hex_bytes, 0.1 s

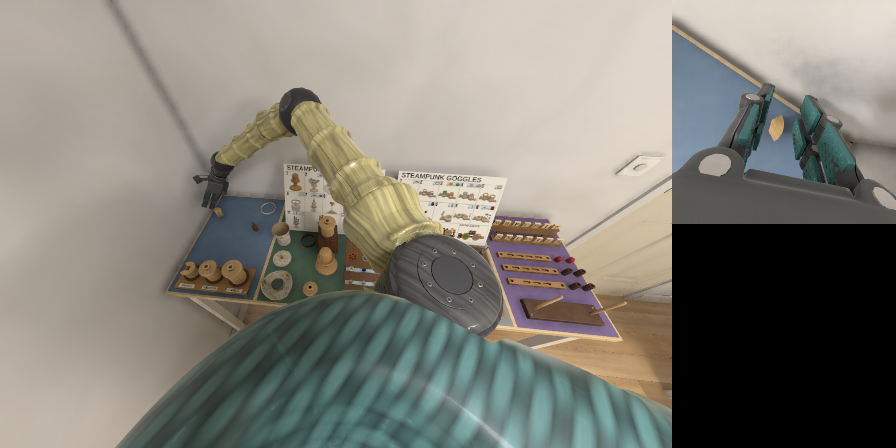R -580 750 706, -55 82 -16, -23 4 97, 33. Base. Camera 849, 0 79 61, 100 0 0

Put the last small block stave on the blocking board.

7CE8048458088007F5B41800800800
